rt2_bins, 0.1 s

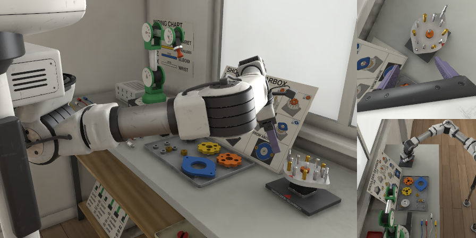R 809 -209 138, 20 -31 -93, -85 -53 0, 91. Base. Camera -10 -605 538, 67 65 -36, 69 -72 0

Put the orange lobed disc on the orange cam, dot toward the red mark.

0 128 149 121 138 134 137 34 128 128 128
